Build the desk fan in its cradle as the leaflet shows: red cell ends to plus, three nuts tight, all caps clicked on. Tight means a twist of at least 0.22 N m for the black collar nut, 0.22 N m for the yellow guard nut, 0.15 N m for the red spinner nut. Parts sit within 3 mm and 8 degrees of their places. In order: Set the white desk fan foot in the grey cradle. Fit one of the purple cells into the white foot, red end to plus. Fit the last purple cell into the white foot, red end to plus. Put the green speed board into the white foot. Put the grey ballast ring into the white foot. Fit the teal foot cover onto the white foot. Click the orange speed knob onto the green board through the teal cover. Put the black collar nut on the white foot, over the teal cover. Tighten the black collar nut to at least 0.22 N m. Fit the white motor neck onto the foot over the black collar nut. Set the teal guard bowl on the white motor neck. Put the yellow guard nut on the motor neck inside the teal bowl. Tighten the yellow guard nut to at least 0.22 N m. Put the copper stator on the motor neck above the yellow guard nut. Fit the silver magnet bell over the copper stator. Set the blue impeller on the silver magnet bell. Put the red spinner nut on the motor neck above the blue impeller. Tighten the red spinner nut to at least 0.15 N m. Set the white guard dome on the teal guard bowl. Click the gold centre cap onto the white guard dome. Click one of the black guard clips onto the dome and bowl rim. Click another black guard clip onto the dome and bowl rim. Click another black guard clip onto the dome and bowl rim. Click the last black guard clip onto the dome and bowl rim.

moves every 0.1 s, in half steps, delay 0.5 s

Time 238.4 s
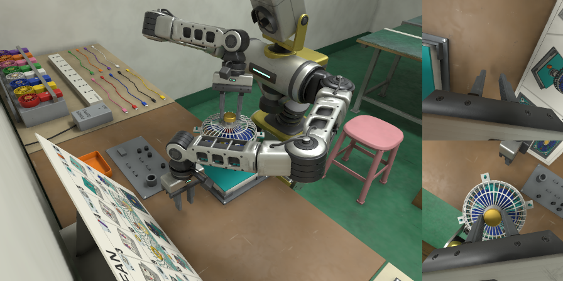C538 R515622437496596471401500511037e457573493 L483668393500600500422500438029e551603371

R500506500
R500506500
R500508500
R500510500502500499500
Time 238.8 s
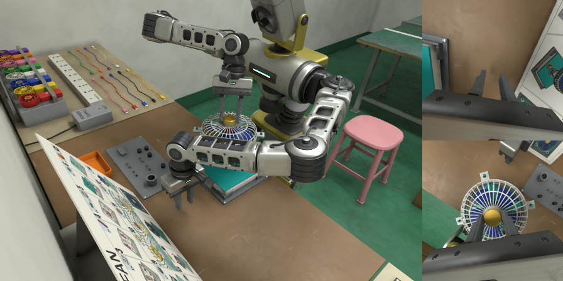C538 R515624437496596471401500511037e457574492 L483668393500600500422500438029e551603371

R500510500
hold
hold
R500504500
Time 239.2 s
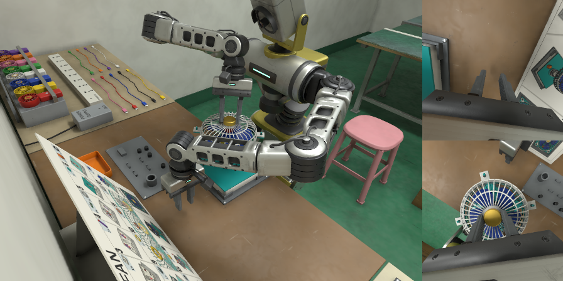C538 R515625437496595470401500511037e457574492 L483668393500600500422500438029e551603371

R500502500500500500514
R500500500500500500509
hold
hold
R500496500
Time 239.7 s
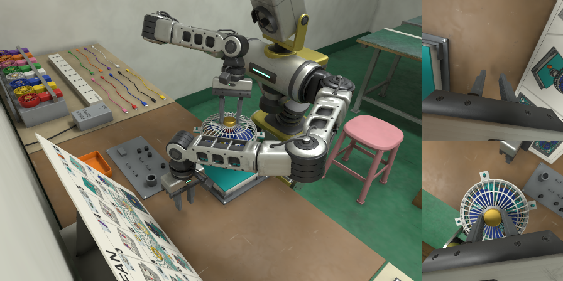C538 R515625437497595470401500512037e457575492 L483668393500600500422500438029e551603371

R497478502
R491462504
R472466515502502499500
R450480526506504498500
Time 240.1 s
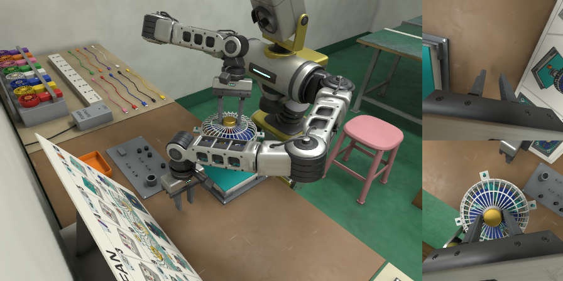C538 R515625437497596471401500512046e457575492 L483669393500600500422500438029e551603371

R432500536507506500500
R421514541507506500486
R411530548509508499500
R402540552510508497500
